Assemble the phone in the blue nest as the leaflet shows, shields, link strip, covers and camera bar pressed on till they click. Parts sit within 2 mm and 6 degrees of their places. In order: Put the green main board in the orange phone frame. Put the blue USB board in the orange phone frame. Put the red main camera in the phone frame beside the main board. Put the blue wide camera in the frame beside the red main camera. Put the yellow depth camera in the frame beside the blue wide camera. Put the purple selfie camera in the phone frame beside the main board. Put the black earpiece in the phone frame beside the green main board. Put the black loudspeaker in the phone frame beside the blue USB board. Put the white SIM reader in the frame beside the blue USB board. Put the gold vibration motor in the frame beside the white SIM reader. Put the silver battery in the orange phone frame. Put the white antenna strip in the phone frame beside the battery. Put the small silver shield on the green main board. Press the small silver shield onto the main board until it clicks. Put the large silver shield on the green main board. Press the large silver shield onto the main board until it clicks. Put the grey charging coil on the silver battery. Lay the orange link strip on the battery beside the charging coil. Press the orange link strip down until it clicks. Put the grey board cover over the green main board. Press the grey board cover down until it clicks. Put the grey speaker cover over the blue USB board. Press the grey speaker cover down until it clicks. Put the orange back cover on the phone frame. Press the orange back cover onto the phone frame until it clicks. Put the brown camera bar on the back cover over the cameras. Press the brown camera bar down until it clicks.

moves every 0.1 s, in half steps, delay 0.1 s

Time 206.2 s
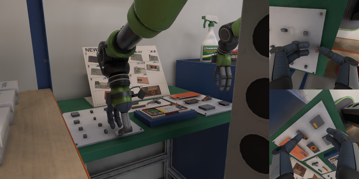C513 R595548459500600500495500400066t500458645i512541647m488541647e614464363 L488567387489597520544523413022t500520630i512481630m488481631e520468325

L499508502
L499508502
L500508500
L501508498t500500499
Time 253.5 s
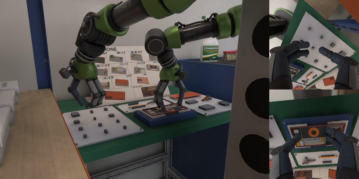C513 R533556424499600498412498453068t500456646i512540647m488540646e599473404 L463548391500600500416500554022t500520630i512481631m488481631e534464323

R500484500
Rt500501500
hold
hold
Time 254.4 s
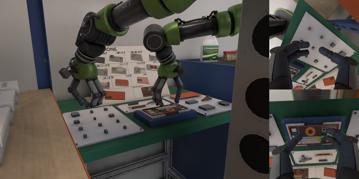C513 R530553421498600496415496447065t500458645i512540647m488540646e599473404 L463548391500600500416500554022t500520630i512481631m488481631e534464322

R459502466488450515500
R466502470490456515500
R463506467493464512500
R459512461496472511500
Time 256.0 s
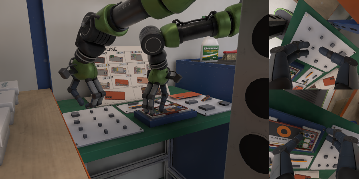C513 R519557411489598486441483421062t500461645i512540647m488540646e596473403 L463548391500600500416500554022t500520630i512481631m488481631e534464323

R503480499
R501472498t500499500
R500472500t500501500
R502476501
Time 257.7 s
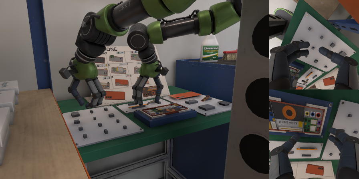C513 R512554428493600494422490439080t500451645i512548647m488548646e586472406 L463548391500600500416500554022t500520630i512481631m488481631e534464322

R459498611514554492500
R468498591510532495500
R476498570
R486504542
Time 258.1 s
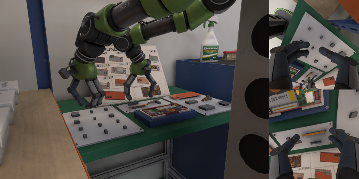C513 R505554446497600502407498464080t500451645i512548647m488548646e568466414 L463548391500600500416500554022t500520630i512481631m488481631e534464322

R493508519
R498510506
R499508502
hold
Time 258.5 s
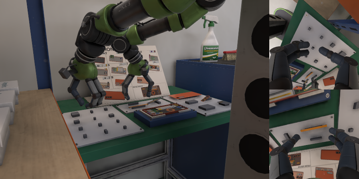C513 R503555450497600503406498465080t500451645i512548647m488548646e563463417 L463548391500600500416500554022t500520630i512481631m488481631e534464322

hold
hold
hold
R504516500
R504530500
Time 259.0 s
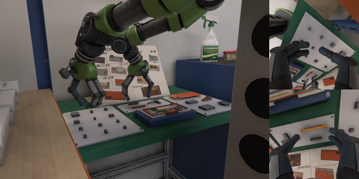C513 R503556450497600503406498465080t500451645i512548647m488548646e562463417 L463548391500600500416500554022t500520630i512481631m488481631e534464322

R504538500499502502500
R502534501
R503524499
R501516498
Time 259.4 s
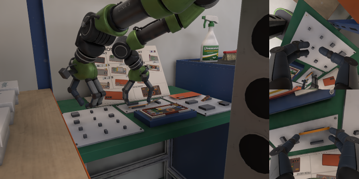C513 R504562451497600503406498466080t500451645i512548647m488548646e559461419 L463548391500600500416500554022t500520630i512481631m488481631e534464322

R503508499
R503506499
hold
hold
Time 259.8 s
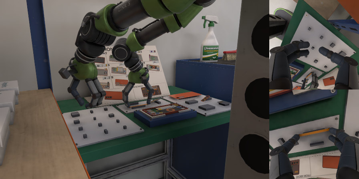C513 R503563451496600503406498466081t500450645i512548646m488548646e557460419 L463548391500600500416500554022t500520630i512481631m488481631e534464322

Ri500501500
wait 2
Rt500506500i500495500m500494500
hold
Ri500495500
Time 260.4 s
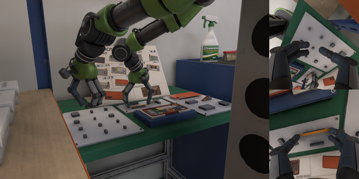C513 R503563451497600503406498466078t500452645i512548646m488546646e557459419 L463548391500600500416500554022t500520630i512481631m488481631e534464323

Rt500502500i500499500m500499500
Rt500505500i500496500m500497500
Rt500507500i500495500m500496500
R503498499i500494500
R503494499
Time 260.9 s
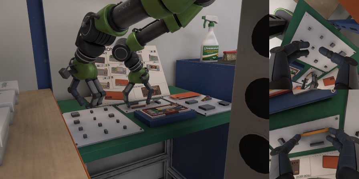C513 R503563451497600503406498466072t500455645i512546646m488540646e557459419 L463548391500600500416500554022t500520630i512481631m488481631e534464323

R503488499
R503480499
R503472499t500502500i500496500
R503466497m500501500
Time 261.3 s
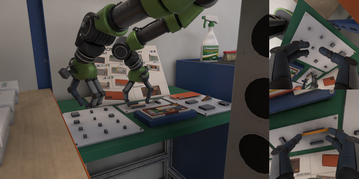C513 R503561451496600503406498466069t500457645i512546646m488539646e559460419 L463548391500600500416500554022t500520630i512481631m488481631e534464323

R503466499t500501500i500497500
R503472499
R503482499m500501500
R503490499
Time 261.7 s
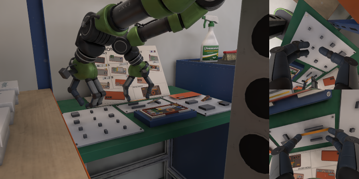C513 R504556450496600503406498466069t500457645i512546646m488540646e563463417 L463548391500600500416500554022t500520630i512481631m488481631e534464322

Rt500502500
Ri500496500
Rm500499500
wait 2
R515490489
R530484477
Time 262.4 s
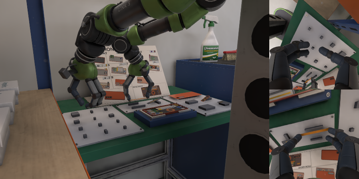C513 R504555450496600503406498466069t500457645i512546646m488540646e563463417 L463548391500600500416500554022t500520630i512481631m488481631e534464323

R553482460
R571484448
R586488436501500498500i500497500m500501500
R594494431
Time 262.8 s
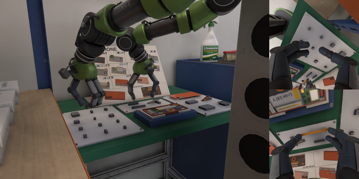C513 R510553445496600503406498466069t500457645i512546646m488539646e573468413 L463548391500600500416500554022t500520630i512481631m488481631e534464322

R591502434
R582508441
R562510455
R547512466i500496500
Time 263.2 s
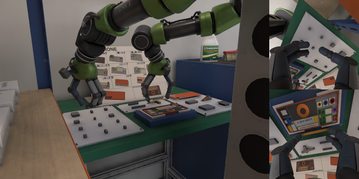C513 R524553435497600504406498466069t500457645i512546646m488540646e590472407 L463548391500600500416500554022t500520630i512481631m488481631e534464323

R529514481
R514516490m500499500
R506514496
R501510498
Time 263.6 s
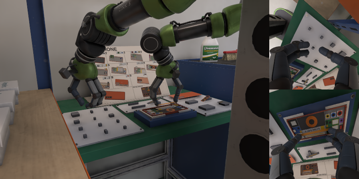C513 R530555430497600504406498466069t500457645i512546646m488540646e596473405 L463548391500600500416500554022t500520630i512481631m488481631e534464323

hold
hold
hold
R500504500
R500510500499502502500
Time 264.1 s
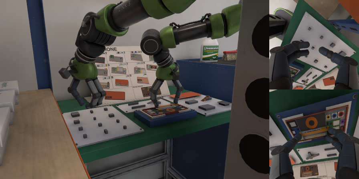C513 R530556430497600503406499466069t500457645i512546646m488539646e595473405 L463548391500600500416500554022t500520630i512481631m488481631e534464323

R500512500i500497500m500501500
R503512499
R503508499t500501500
R503506499
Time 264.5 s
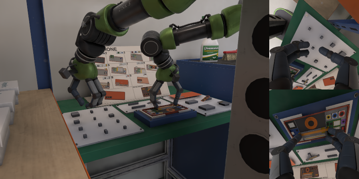C513 R530558430497600503406498467069t500457645i512546646m488540646e595473405 L463548391500600500416500554022t500520630i512481631m488481631e534464322

Rt500502500
Rt500500501i500498500m500502500
hold
hold
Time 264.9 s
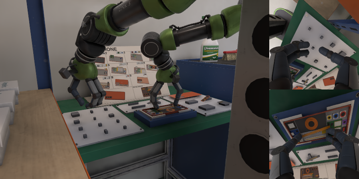C513 R530559430497600503406498467068t500457645i512543646m488540646e595473405 L463548391500600500416500554022t500520630i512481631m488481631e534464323

Rt500493500i500506500m500508500
hold
Rt500493499
Rt500497499
